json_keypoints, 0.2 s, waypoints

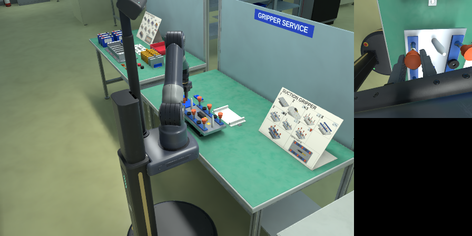R 326 375 153, 0 0 -100, 96 27 0, 28. Base. Camera -483 -1179 1140, 37 76 -54, 88 -46 -5
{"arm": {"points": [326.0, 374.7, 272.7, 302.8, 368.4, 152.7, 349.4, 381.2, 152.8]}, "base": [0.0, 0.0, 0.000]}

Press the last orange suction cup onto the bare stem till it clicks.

{"arm": {"points": [326.3, 374.5, 263.3, 316.2, 372.1, 143.4, 335.7, 377.4, 143.3]}, "base": [0.6, 0.0, 0.000]}
